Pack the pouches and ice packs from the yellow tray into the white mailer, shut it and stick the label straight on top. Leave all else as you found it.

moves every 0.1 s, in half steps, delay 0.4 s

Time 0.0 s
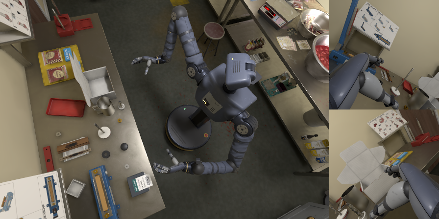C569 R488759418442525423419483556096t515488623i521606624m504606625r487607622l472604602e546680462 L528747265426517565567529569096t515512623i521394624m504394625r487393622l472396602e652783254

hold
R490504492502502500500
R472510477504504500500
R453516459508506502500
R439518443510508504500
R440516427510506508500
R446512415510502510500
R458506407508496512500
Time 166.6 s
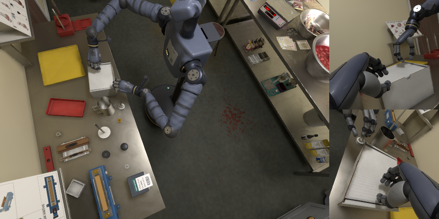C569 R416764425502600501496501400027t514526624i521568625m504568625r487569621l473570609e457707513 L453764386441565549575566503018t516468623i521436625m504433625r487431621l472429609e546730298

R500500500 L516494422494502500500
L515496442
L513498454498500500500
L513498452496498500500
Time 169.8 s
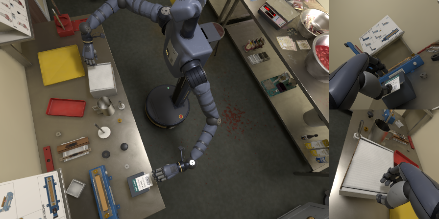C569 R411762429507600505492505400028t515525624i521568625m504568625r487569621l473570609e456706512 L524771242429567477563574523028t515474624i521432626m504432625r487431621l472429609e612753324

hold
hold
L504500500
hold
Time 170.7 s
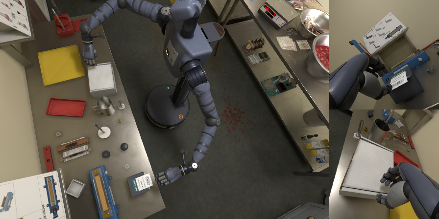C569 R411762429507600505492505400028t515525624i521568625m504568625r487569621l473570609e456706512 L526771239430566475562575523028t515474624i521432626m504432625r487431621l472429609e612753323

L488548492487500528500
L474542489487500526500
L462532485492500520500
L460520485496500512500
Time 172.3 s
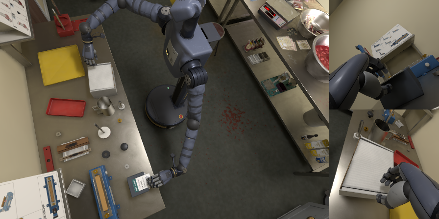C569 R411762429507600505492505400028t515525624i521568625m504568625r487569621l473570609e456706512 L513785234414541468539591514024t515473624i521434626m504434625r487433621l472431609e583764321

Lt500496500i500506500m500505500r500505500l500505500
Lt500496500i500506500m500505500r500505500l500505500
Lt500496500i500506499m500505500r500505500l500505500
Lt500496500i500504499m500506500r500505500l500505500
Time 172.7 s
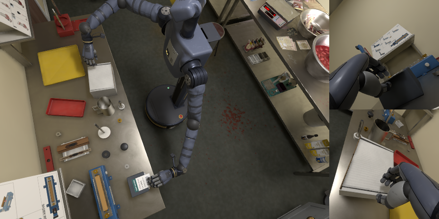C569 R411762429507600505492505400028t515525624i521568625m504568625r487569621l473570609e456706512 L513785234415541468539591514012t515468624i521442626m504440625r487439621l472437609e583764321

Lt500496500r500505500l500505500
Lt500496499i500504499m500501499r500507500l500507500
Lt501488496i499508497m501502498
Lt502481492i499512495m501504497
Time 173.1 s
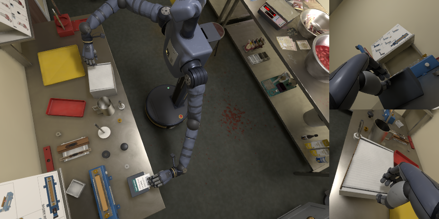C569 R411762429507600505492505400028t515525624i521568625m504568625r487569621l473570609e456706512 L513785234415541468539591514002t515464624i521448626m504446626r487445622l472443609e583764321

Lt502480491r501504498
L500498500t502479492i498513495m500505498r502505498
L506490502t502481492e504506508
L510478504
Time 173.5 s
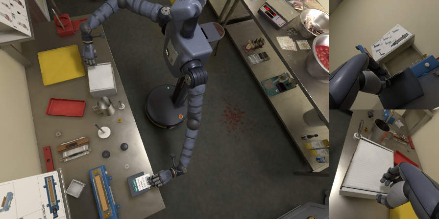C569 R411762429507600505492505400028t515525624i521568625m504568625r487569621l473570609e456706512 L514784234414541468539591514000t515463624i521449626m504448625r487451622l472450609e583764321

L514470506
L516464506i501514494r500503498
L518450506m500504498
L516434510
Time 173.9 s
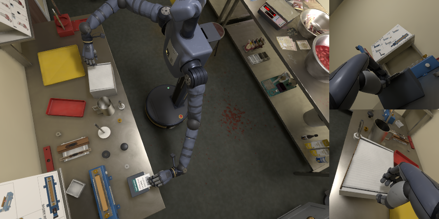C569 R411762429507600505492505400028t515525624i521568625m504568625r487569621l473570609e456706512 L514783234414541468539591514000t515461624i519450626m504449625r488452622l472451609e584764322

L497428532502502500500t502483493i495510495m501507496
L473430555506504500500
L452442573508506498500
L442454579508506498500
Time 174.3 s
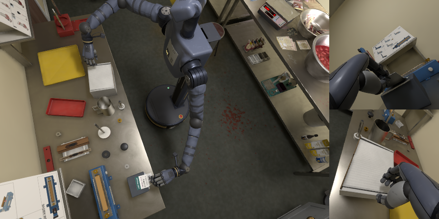C569 R411762429507600505492505400028t515525624i521568625m504568625r487569621l473570609e456706512 L517774235415541468539591514000t516460623i526453625m504448626r488455620l472451609e592764325

L436464581508506498500e522502522
L434470579510506498500e518498514
L432472579510506500500e520490502
L432474581508506500500t504483493i496511495e520484490
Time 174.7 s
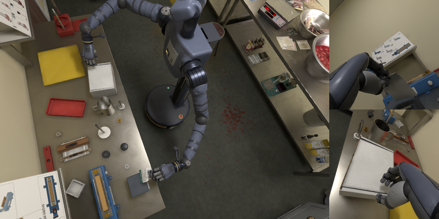C569 R411762429507600505492505400028t515525624i521568625m504568625r487569621l473570609e456706512 L511760248414544473541590517000t515460623i524451625m505448625r488455620l472451609e602764331

L432476583508506498500e518478480
L432476583508506498500
L434476581508506498500
L434476583508506498500
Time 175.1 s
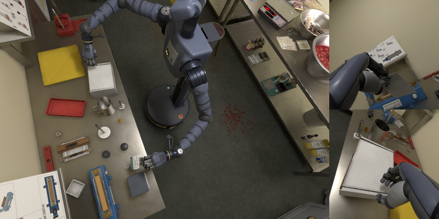C569 R411762429507600505492505400028t515525624i521568625m504568625r487569621l473570609e456706512 L497754265414547479542588521000t515460623i523451625m505448625r488455620l472451609e606762331

L436476585506508498500
L436478587506506496500
L438478587504506496500
L442480587502506496500t506483494e449450433
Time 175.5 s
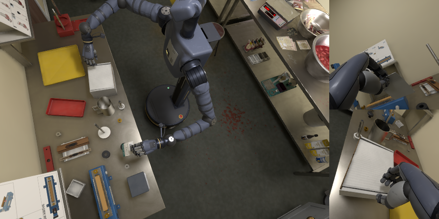C569 R411762429507600505492505400028t515525624i521568625m504568625r487569621l473570609e456706512 L483749283414549486545586525000t514460623i520450625m505448625r488455620l472451609e609754322

L446480589502504496500
L448480593500504496500
L450484595498504496500
L452486597498504496500
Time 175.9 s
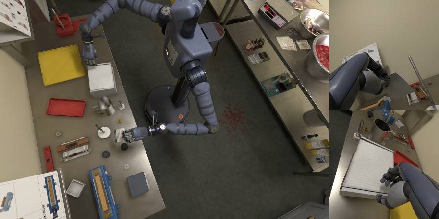C569 R411762429507600505492505400028t515525624i521568625m504568625r487569621l473570609e456706512 L470744303415552492548584526000t514460623i520450625m505448625r488455620l472451609e601742307

L454490601496504498500e420544512
L456496601494502502500e417556530
L458500601494502504500
L458504601494500506500
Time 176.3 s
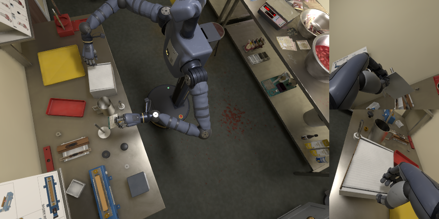C569 R411762429507600505492506400028t515525624i521568625m504568625r487569621l473570609e456706512 L459741323416554493551582525000t515459623i520450625m505448625r488455620l472451609e585745303

L460506601492498508500e426566572
L460508603492498510500e432558579
L460512601492498510500e440552585
L462516601492498510500e446546591
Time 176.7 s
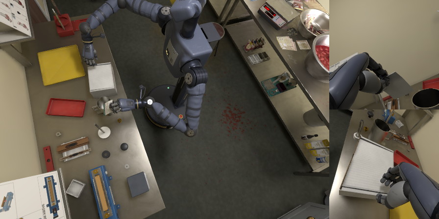C569 R411762429507600505492506400028t515525624i521568625m504568625r487569621l473570609e456706512 L450740344415553492550584521000t515459623i520450625m505448625r488455620l472451609e568758313

L462518601492498512500e452538591
L462518601490498514500e454530591
L462520601490498514500e454522587
L464524601492496514500e454512583
